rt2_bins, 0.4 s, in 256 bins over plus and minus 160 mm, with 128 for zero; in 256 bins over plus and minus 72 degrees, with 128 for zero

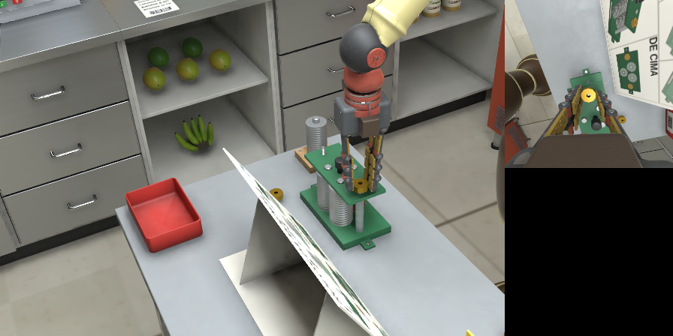R 602 -53 151, 1 -1 -100, 97 -25 2, 29. Base. Camera 1193 795 968, -32 -73 -60, -88 46 -9

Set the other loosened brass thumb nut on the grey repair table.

0 128 128 129 127 128 206 216 128 128 128
